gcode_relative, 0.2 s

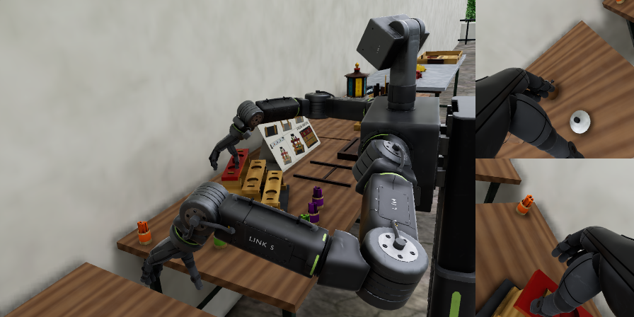R 598 -47 219, 0 0 -100, 95 33 0, 61, tips 12 3 105, 17 76 106, 3 77 105, -10 77 102, -24 78 90. L 400 551 250, 0 0 -100, -100 0 0, 81, tips 13 10 103, 18 -89 104, 3 -90 105, -11 -90 102, -24 -88 86. Base. Camera -9 1044 728, 43 -83 -36, -90 -42 -9

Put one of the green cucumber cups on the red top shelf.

T1 G91 G1 X-9.4 Y46.1 Z-7.6 A-0.3 B0.1 C1.0 S61.4
